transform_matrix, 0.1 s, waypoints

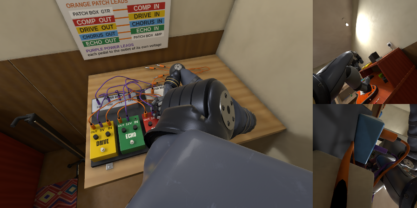R 228 -348 68, 61 71 -35, -75 66 2, 0, tips 15 37 106, 18 56 109, 7 45 63, -10 44 56, -22 42 51. L 520 287 229, 87 0 -50, -50 0 -87, 33, tips 15 -13 110, 15 -80 110, 7 -43 74, -10 -40 66, -21 -39 60. Base. Head -66 52. Camera 79 -67 540, 25 -56 -79, -91 -41 0
right matrix: -0.245 -0.753 0.610 0.228 -0.247 0.657 0.712 -0.348 -0.937 0.024 -0.348 0.068; gripper: 0.000; thumb: 0.015 0.037 0.106; index: 0.018 0.056 0.109; middle: 0.007 0.045 0.063; ring: -0.010 0.044 0.056; little: -0.022 0.042 0.051
left matrix: -0.001 -0.502 0.865 0.520 -1.000 -0.001 -0.001 0.287 0.001 -0.865 -0.502 0.229; gripper: 0.033; thumb: 0.015 -0.013 0.110; index: 0.015 -0.080 0.110; middle: 0.007 -0.043 0.074; ring: -0.010 -0.040 0.066; little: -0.021 -0.039 0.060
base: 0.000 0.000 0.000
head: -1.154 0.909

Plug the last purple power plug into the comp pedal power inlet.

right matrix: -0.251 -0.753 0.608 0.230 -0.248 0.657 0.712 -0.350 -0.936 0.028 -0.352 0.077; thumb: 0.016 0.036 0.106; middle: 0.006 0.046 0.062
left matrix: -0.003 -0.501 0.865 0.521 -1.000 -0.001 -0.004 0.286 0.002 -0.865 -0.501 0.229; gripper: 0.034; thumb: 0.014 -0.014 0.110; index: 0.015 -0.081 0.110
head: -1.145 0.910
